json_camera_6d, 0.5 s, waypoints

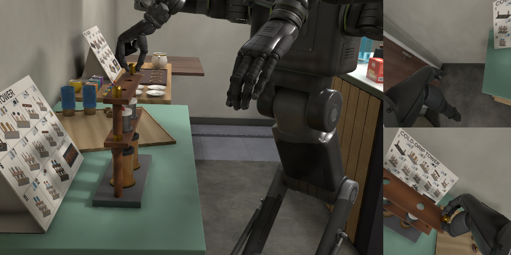R -173 -176 1218, -5 95 32, -100 -4 -6, 12, tips 15 31 124, 25 57 126, 6 59 125, -10 43 56, -22 41 51. L 113 -58 774, -4 95 31, 69 -20 70, 96, tips 15 12 123, 21 -106 124, 4 -106 125, -13 -107 122, -28 -104 102. Base. Camera 528, 4 -95 -31
{"right": {"position": [-0.173, -0.176, 1.218], "rotation": [0.045, 0.319, -0.947, -0.998, -0.035, -0.059], "gripper": 0.012, "thumb": [0.015, 0.031, 0.124], "index": [0.025, 0.057, 0.126], "middle": [0.006, 0.059, 0.125], "ring": [-0.010, 0.043, 0.056], "little": [-0.022, 0.041, 0.051]}, "left": {"position": [0.113, -0.058, 0.774], "rotation": [-0.723, -0.248, 0.645, 0.690, -0.199, 0.696], "gripper": 0.096, "thumb": [0.015, 0.012, 0.123], "index": [0.021, -0.106, 0.124], "middle": [0.004, -0.106, 0.125], "ring": [-0.013, -0.107, 0.122], "little": [-0.028, -0.104, 0.102]}, "base": [0.000, 0.000, 0.000]}

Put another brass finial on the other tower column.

{"right": {"position": [-0.173, -0.168, 1.221], "rotation": [0.045, 0.318, -0.947, -0.998, -0.036, -0.059], "gripper": 0.000, "thumb": [0.017, 0.044, 0.120], "index": [0.022, 0.048, 0.123], "middle": [0.006, 0.054, 0.124], "ring": [-0.010, 0.042, 0.056], "little": [-0.021, 0.041, 0.052]}, "left": {"position": [0.113, -0.058, 0.774], "rotation": [-0.723, -0.248, 0.645, 0.690, -0.199, 0.696], "gripper": 0.096, "thumb": [0.015, 0.012, 0.123], "index": [0.021, -0.106, 0.124], "middle": [0.004, -0.106, 0.125], "ring": [-0.013, -0.107, 0.122], "little": [-0.028, -0.104, 0.102]}, "base": [0.000, 0.000, 0.000]}
